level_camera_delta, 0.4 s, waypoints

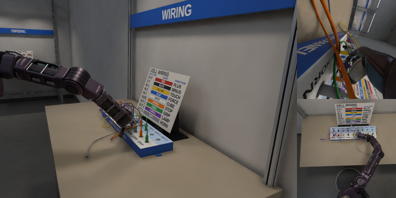R -72 405 1093, 58 48 66, -68 -17 71, 2, tips 14 28 90, 18 48 92, 6 38 52, -9 36 47, -18 35 43. Base. Camera 481, 1 25 97, 100 -3 0

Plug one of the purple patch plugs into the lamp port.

R500504500500500500498t502510495i500490494m500500500r500499500l500500500 B500500500
